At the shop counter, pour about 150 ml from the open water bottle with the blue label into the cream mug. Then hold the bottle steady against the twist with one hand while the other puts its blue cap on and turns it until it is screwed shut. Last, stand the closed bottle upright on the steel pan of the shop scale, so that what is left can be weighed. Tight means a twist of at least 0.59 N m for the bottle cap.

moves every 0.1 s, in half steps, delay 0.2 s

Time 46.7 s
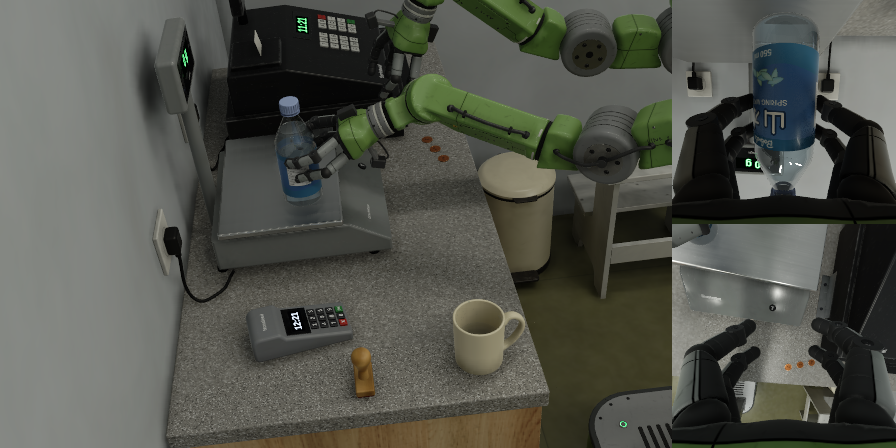C539 R499701599458591503476485596061t518461646i518539646m482538647r482462647e591685592 L458708553407536497503500400059t518539646i518463646m482464646r482537646e587692521

L504508498
L504514498
L504514498
L504510498
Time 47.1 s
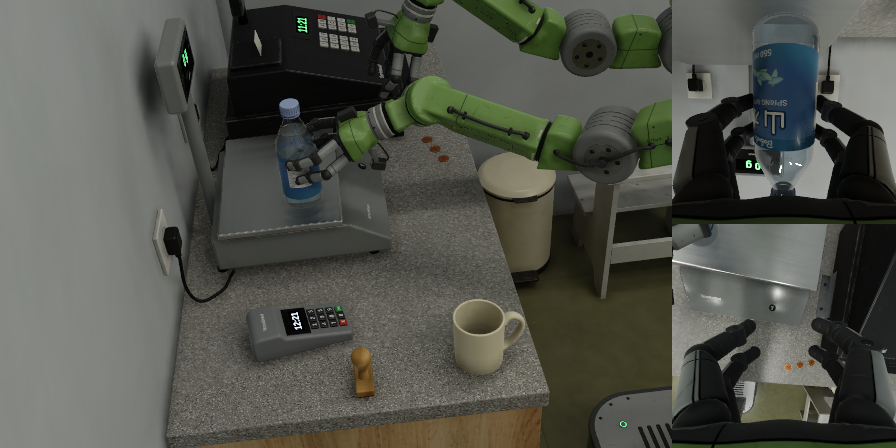C539 R499701599458591503476485596061t518461646i518539646m482538647r482462647e591685592 L458710553407536497503500400059t518539646i518463646m482464646r482537646e586692521

hold
hold
hold
L505500496t500483497i500523496m500522495r500476495
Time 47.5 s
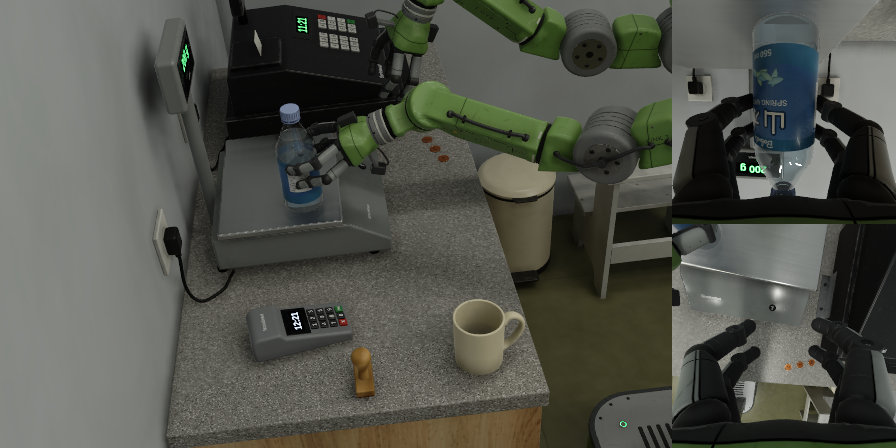C539 R499701599458591503476485596061t518461646i518539646m482538647r482462647e591685592 L458712553407536497503500400059t518539646i518463646m482464646r482537646e586692521

Lt501500500i500501500m500501500r500499500
Lt500501500i500499500m500499500r500501500
Lt500502500r500501500
Lt500501500i500501500m500500499r500501500
